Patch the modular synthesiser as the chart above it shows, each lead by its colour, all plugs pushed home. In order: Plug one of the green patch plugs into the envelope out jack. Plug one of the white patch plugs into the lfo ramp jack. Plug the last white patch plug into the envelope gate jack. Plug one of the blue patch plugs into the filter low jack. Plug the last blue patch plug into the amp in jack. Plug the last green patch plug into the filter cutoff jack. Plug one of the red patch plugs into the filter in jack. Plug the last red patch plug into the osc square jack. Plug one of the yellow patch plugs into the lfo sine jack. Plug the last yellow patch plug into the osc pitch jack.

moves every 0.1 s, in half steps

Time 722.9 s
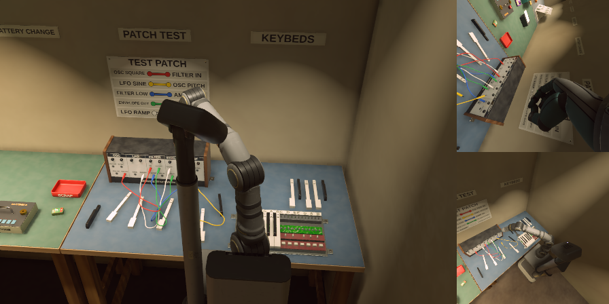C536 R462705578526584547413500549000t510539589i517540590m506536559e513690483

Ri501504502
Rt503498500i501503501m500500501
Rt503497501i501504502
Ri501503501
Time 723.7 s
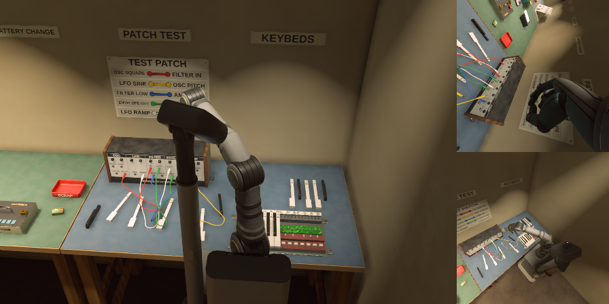C536 R462706578526584547413500549000t512536589i518543591m506536559e513690483

R502530501t501501500i500499500m500500497e500532500
R503544503e500544500
R503558503e501550498
R503566503e503554497
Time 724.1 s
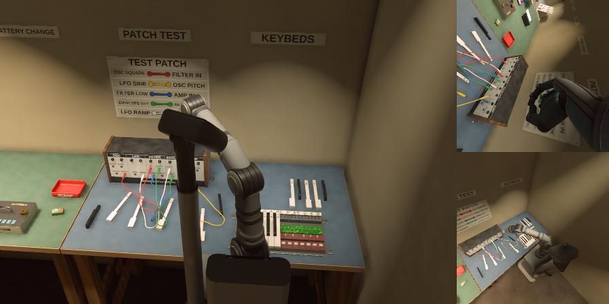C536 R462714578526584547413500549000t512536589i519543591m506537557e513696483

R502562501e503554497
R502558501e501554498
R502554501e501554498
R503552500e500554500
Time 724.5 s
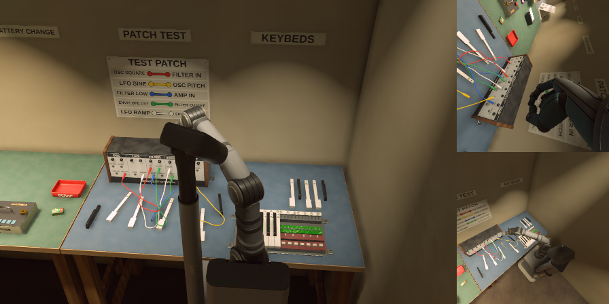C536 R462724578526584547413500549000t512536589i519543591m506536557e514705482

R503552500e500554500
R503550500e500554500
R502552501t501501500e500554500
R502554501e500554500
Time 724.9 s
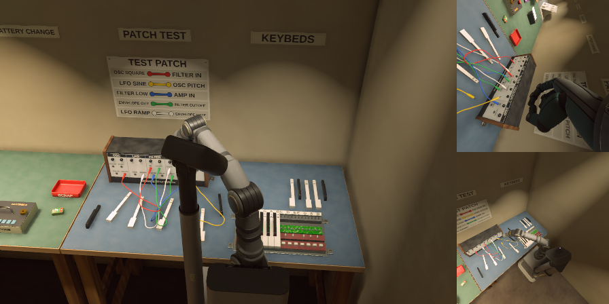C536 R462732578526584547413500549000t512536589i519543591m506536557e514714482

R502556501e500554500
R502554501e500554500
R502552501i500499499e500554500
R502550501e499554502
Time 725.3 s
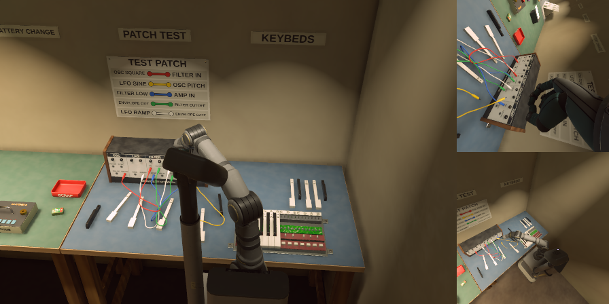C536 R462741578526584547413500549000t512536589i519543591m506536557e514722482

R502552501e500554500
R502552501e500554500
R502552501e500554500
R502548501e499554502
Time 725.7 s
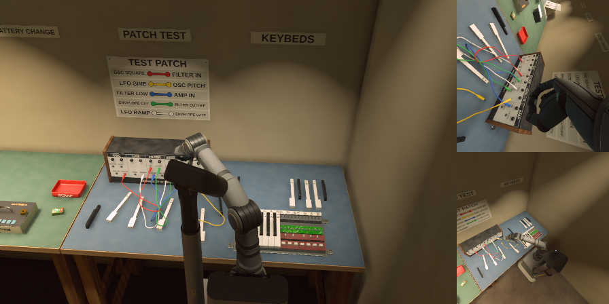C536 R462750578526584547413500549000t512536589i519543591m506536557e514731482

R504538501e497552503
R504524501e497538503
R502510501t501501499i499498499
hold
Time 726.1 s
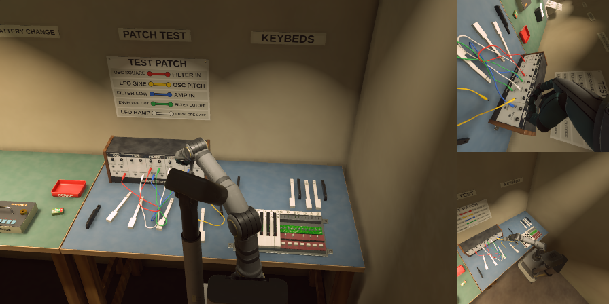C536 R462754578526584547413500549000t512536589i518543591m506536557e513738483

hold
Rt501502500
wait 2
B500502500
B499507500
B498515500
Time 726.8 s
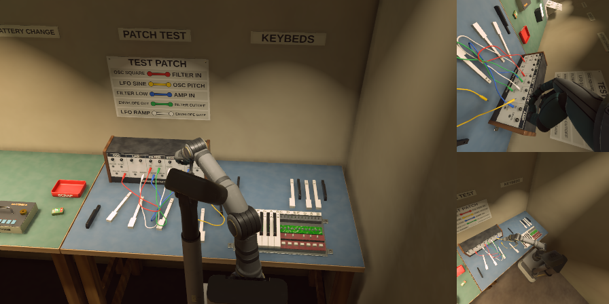C536 R461754578526584547413500549000t512536590i518543591m506536557e512738483

Rt501501499 B497524500
Ri500499499 B497533500
B496540499
B495547499
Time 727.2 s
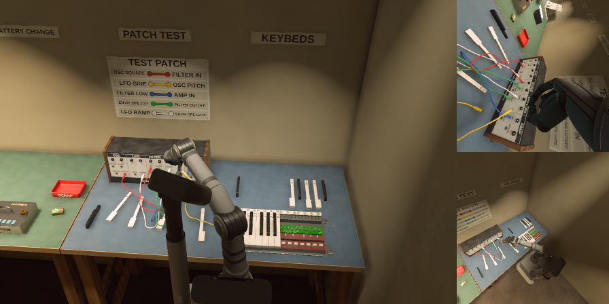C536 R449754577526584547413500549000t512536589i518543591m506536557e500738482

B493554499
B493560500
B492565500
B492569499
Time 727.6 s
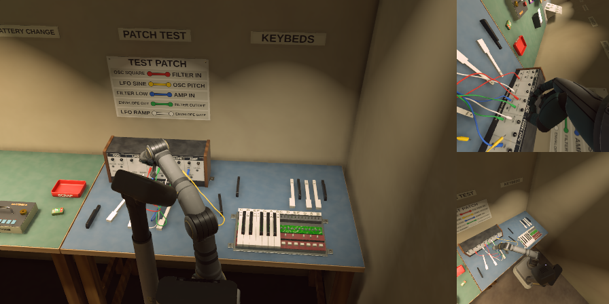C536 R426754576526584547413500549000t512536589i518543591m506536557e477738482

B492572499
B492575499
B491576499
B491577499
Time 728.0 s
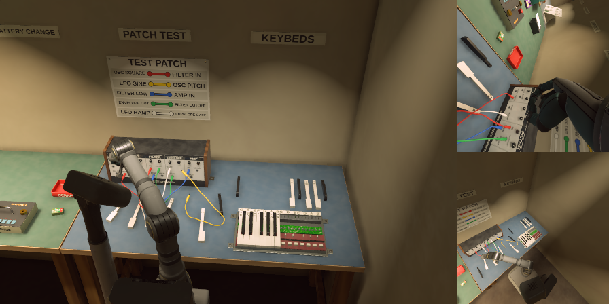C536 R396754576527584547413500549000t512536589i518543591m506536557e447738481

B491576499
B492575499
B492572499
B492569500
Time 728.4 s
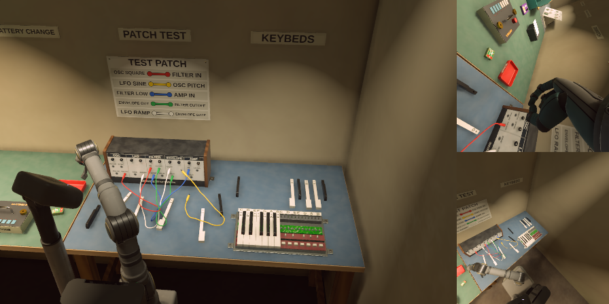C536 R366754575527584547413500550000t512536589i518543591m506536557e417738480

B492564500
B493559500
B494553499
B495547499
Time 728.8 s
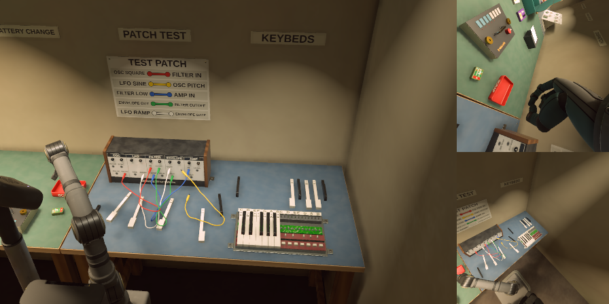C536 R341754574527584547413500550000t512536589i518543591m506536557e392738479

B496539499
B497531500
B497523500
B498515500
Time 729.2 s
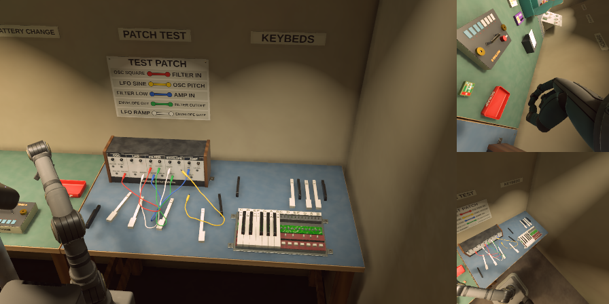C536 R328754574527584547413500550000t512536589i518543591m506536557e379738478

hold
hold
hold
hold
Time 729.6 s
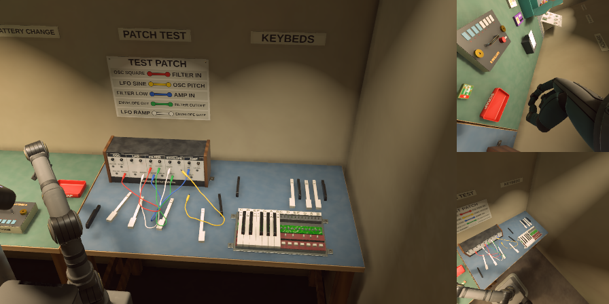C536 R327754574527584547413500550000t512536589i518543591m506536557e377738478

hold
R526500509500506497500t501499500i501500500m500500501
R556500517501512493500t501494501i500505501m500500503
R598500528502522488500t501487501i499511501m500500505
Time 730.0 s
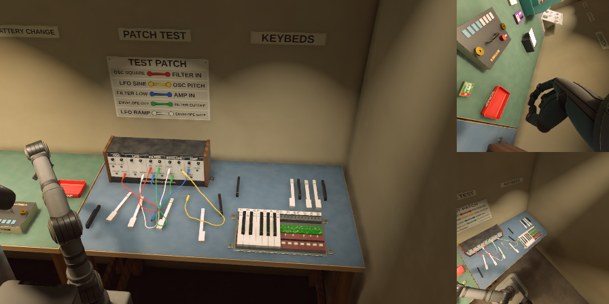C536 R329754575529584546415501552000t512535590i519544591m506536558e377738478

R626502538501530483500t501487501i498513501
R648502546501536480500i498509500
R657504548499540479500
R661502548498542483500
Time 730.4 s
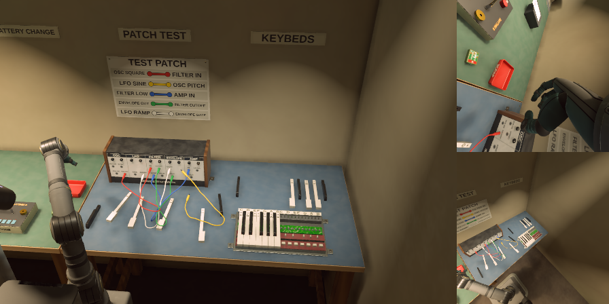C536 R352754581545580540426509566011t513522590i517557592m506536562e379738479

R664502548499542489500t501500500i499500500
R664502548501542498500
R666502547504542508500t501501500i498499500
R667502548506544521500
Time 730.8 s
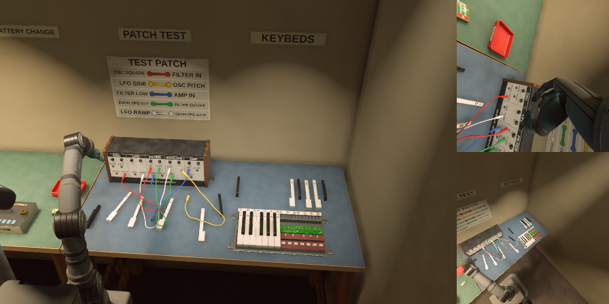C536 R379755589555579527444511582011t514522590i515557592m506536562e380739483

R670502545512544533500
R672508539518546548500
R671516530523546560500
R668528518530550571500
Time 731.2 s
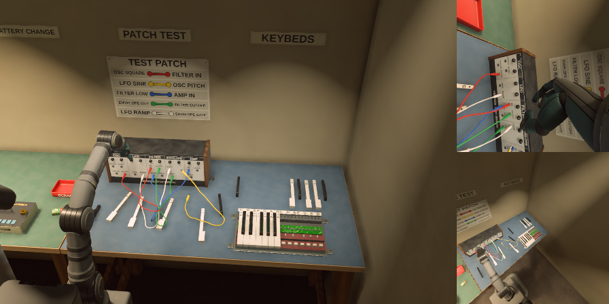C536 R406756596541589521466494594011t514523590i514556592m506536562e383740490

R663538509534552576500
R653546498537554581500
R644548493540554581500
R638550491541556580500
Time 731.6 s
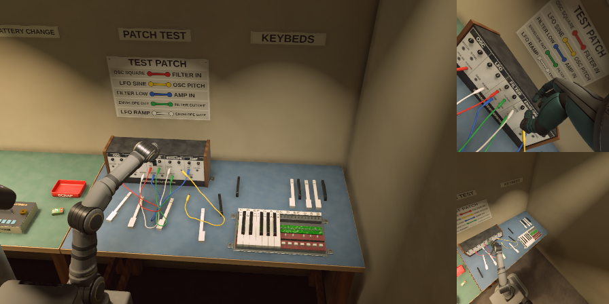C536 R430763597507595531504468595011t514523590i514556592m506536562e389741491

R634552490539558578500
R633556492538560577500
R629560494536558573500
R611568503531552566500
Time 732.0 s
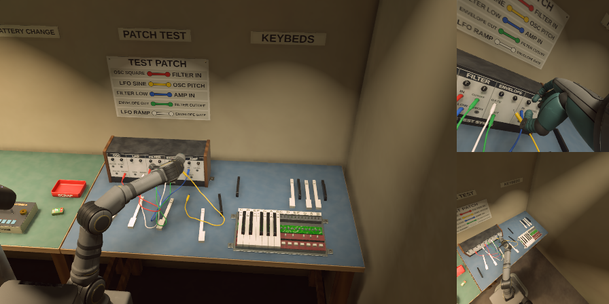C536 R451772596481583553549461578011t514523590i514556592m506536562e396743493

R585574512526544557500
R545566521517530539500
R514552524510518523500
R496530517
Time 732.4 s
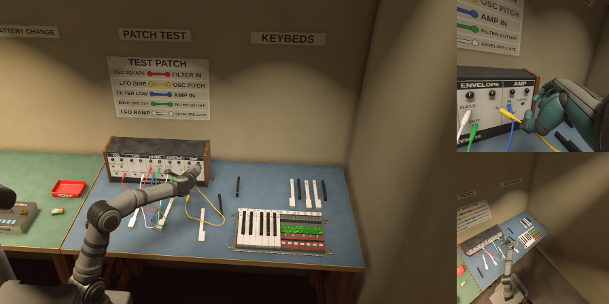C536 R461782599473570566572469562011t514523590i514556592m506536562e401746498

R494516511
hold
hold
hold
hold
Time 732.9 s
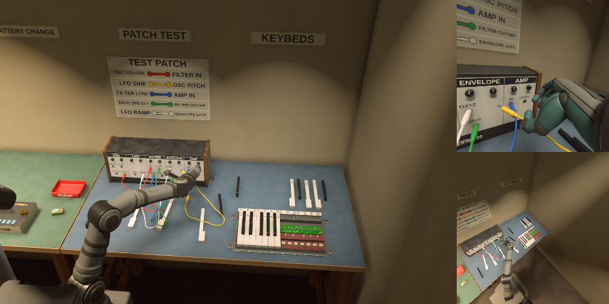C536 R461784600473569567574471560011t514523590i514556592m506536562e401747498

R500498500
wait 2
R491504511
R484508523
R476514532
R474516535
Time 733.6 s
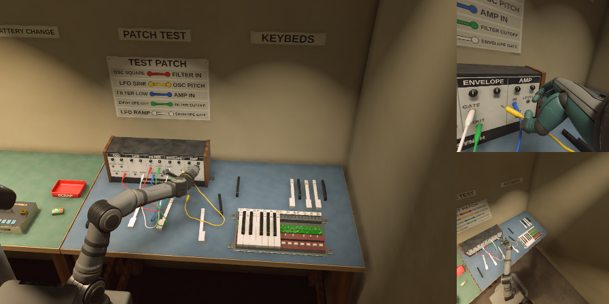C536 R458785603473569567574471560011t514523590i514556592m506536562e400747499

R475520534502502501500
R476524530
R482530522
R487530516
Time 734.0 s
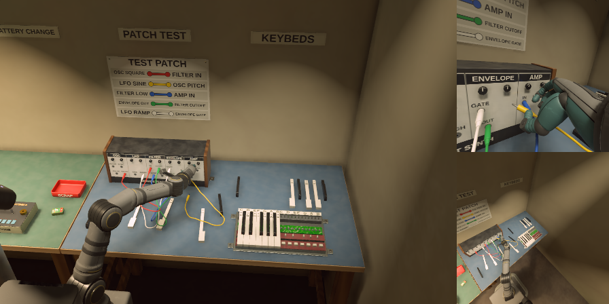C536 R455789608473568568575471560011t514523590i514556592m506536562e400748502

R492522509
hold
hold
hold
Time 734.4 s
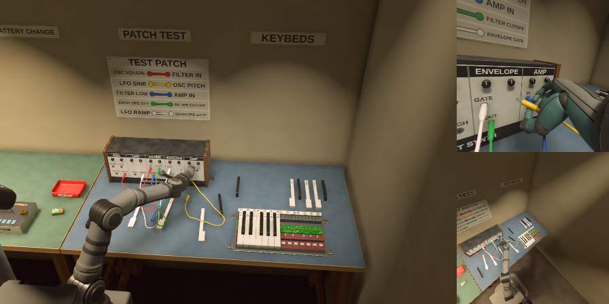C536 R453792609473568568575471560011t514523590i514556592m506536562e401749502

hold
Rt500504500i501495500
R502500501
Ri501495500
Rt500502500i500495500
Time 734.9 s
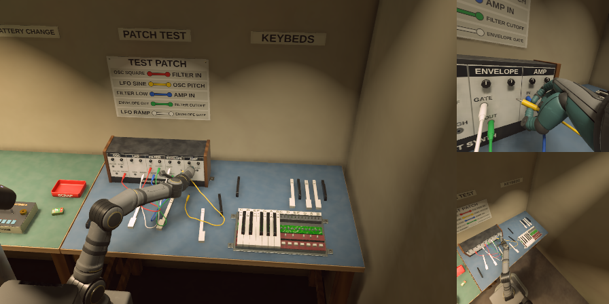C536 R454792609473568568575471560004t514527591i515551592m506536562e401749502

Rt500502500i500495500
Rt500502500i500495500
Rt500502500i501494500
Rt500504497i501494496
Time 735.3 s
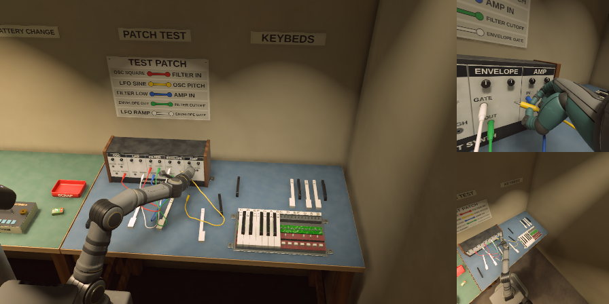C536 R454792609473568568575471560001t514528591i515546593m506536562e401749502

Rt502516490i504485488m500500498
Rt504525481i506479479m500500497
Rt504527479i506478478
R500500500t505528478i507476477m500500497
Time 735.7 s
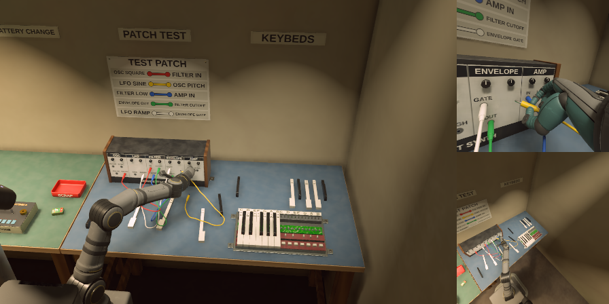C536 R454792609473568568575471560000t515529590i516546592m506537559e401749502

Rt504527480i506476479
Rt503523484i505478482m500500497
Rt503519487i505481485
Rt502516490i504484488m500500497
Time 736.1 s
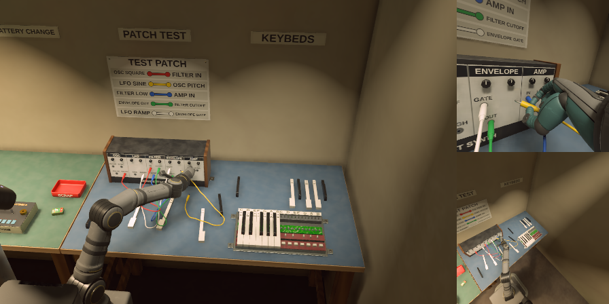C536 R454792609473568568575471560000t515529591i516546593m506537556e401749502

Rt501514492i503486490
Rm500500498
hold
Rt502515491m500501498
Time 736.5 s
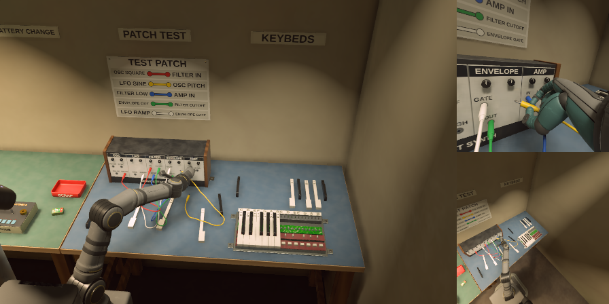C536 R454792609473568568575471560000t515529591i516545592m506537554e401749502

Ri503485489
hold
Rt502516490i504484488
Rt502517490
